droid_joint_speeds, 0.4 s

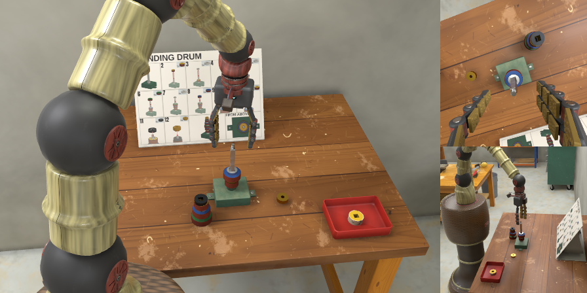R joints 17 15 29 89 0 48 -15, 584 -173 1014, 0 0 -100, 4 100 0, 80. Torso joints 256. Camera -368 -258 1783, 76 10 -64, 13 -99 1

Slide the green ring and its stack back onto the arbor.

[-0.08, -0.36, 0.06, 0.35, 0.00, -0.05, 0.08, 0.40, 0.000]
